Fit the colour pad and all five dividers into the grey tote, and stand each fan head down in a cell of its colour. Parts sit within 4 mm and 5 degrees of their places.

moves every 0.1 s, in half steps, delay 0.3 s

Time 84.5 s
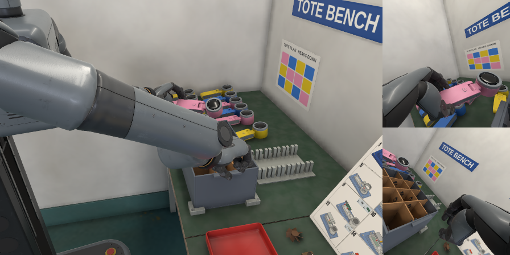C530 R524611387528594521573465559018t517529623i525564624m506564624r487541566e444521315 L491608489563569535468564430034t516478623i526428625m506428624r487458557e392609519

L552450438569548509500e559442540
L547458448569548512500e550432546
L545464460568548513500e537424550
L543468467567548515500e529418551
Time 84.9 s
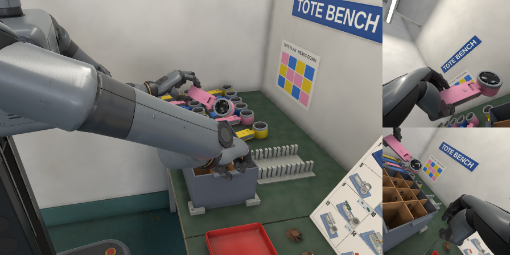C530 R524611387528594521573465559018t517529623i525564624m506564624r487541566e444521315 L503595475573552543447584488034t516478623i526428625m506428624r486458556e406598527

L539472474568548516500e520410551
L535476481567548517500e515402548
L532480487565548519500e509396542
L530482490563548522500e508392535
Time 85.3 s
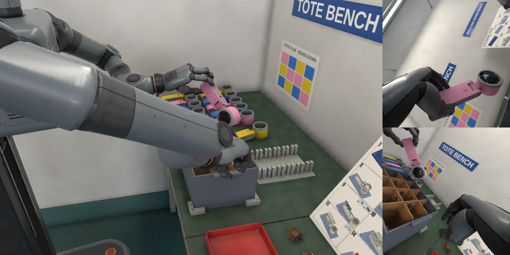C530 R524611387528594521573465559018t517529623i525564624m506564624r487541566e444521315 L513587468583539540445567549034t516478623i526428625m506428625r486458556e413581537

L524486493557546522500e507396524
L518490496550540521500e510400513
L516494498541532518500
L511498500531526514500
